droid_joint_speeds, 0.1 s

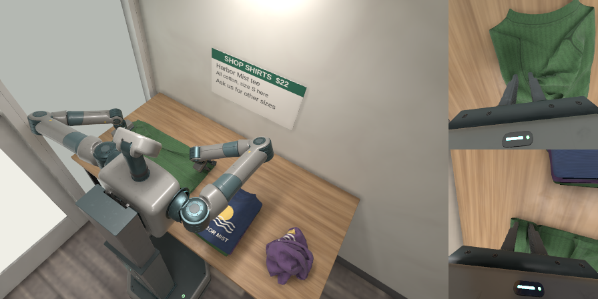R joints 92 11 -115 127 -126 83 34, 488 -1 24, 42 -1 -91, -91 1 -42, 28. L joints 88 100 -106 134 -106 73 -55, 335 505 31, 9 0 -100, 100 -2 9, 28. Torso joints 717. Base. Camera -244 -538 1319, 54 32 -78, 56 -83 4

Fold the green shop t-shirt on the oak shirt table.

[0.01, 0.05, 0.12, -0.08, 0.39, -0.14, -0.22, 0.78, -0.02, 0.09, 0.01, 0.08, -0.02, 0.00, -0.02, 0.78, 0.000, 0.000, 0.000, 0.00]
